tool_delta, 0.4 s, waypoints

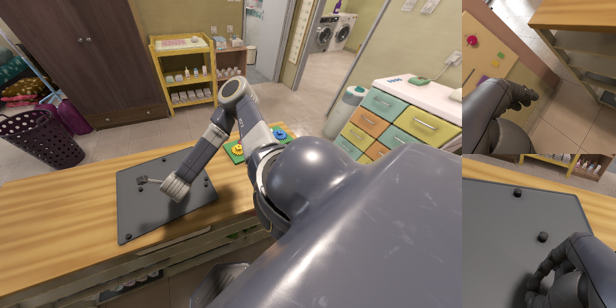R -234 580 322, -31 95 -6, -2 6 100, 4, tips 15 33 124, 16 61 125, 7 45 63, -10 43 56, -22 42 51. L -493 546 -198, 0 100 0, 98 0 -18, 96, tips 15 12 123, 21 -106 124, 4 -106 125, -13 -107 122, -28 -104 102. Base. Head -50 48. Camera 1421, 0 74 67, 100 0 0

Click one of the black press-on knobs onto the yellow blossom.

R498501504499528488496t501507498i501493498m500499501r500500500l501500500 L500500500 B500500500
